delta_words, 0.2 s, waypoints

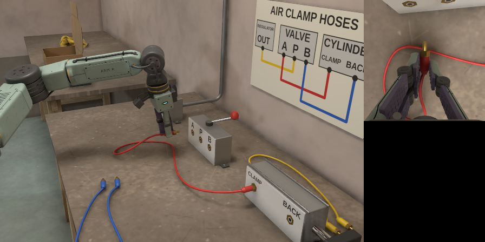R -48 495 1046, 14 98 12, 34 6 -94, 14. Base. Camera 579, 0 40 92, 100 0 0

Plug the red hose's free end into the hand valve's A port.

R right 22 down 15 away 20 tipnear 3 ccw 4 tipleft 2 close 14 B500500500
